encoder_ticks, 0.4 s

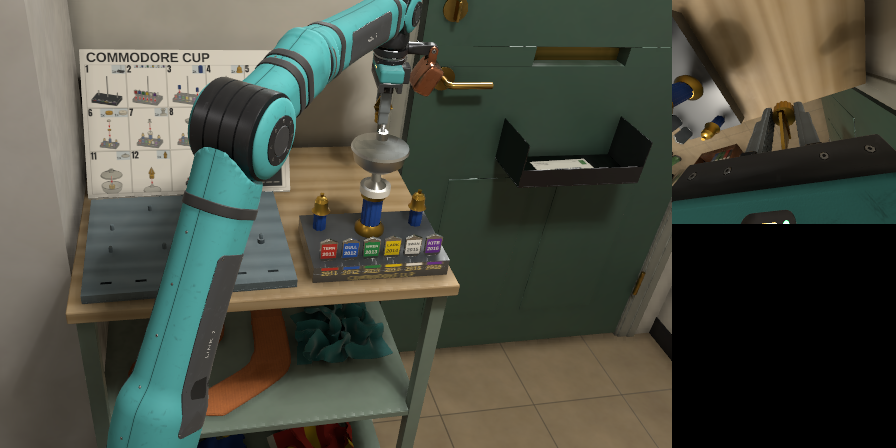R joints 23 24 68 0 88 59, 836 -322 962, 1 0 -100, 99 15 1, 27. Camera -502 -244 1590, 82 0 -57, 5 -100 8
2306,2322,2819,2050,3045,2719,27

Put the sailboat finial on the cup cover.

2327,2256,2786,2048,3148,2414,0
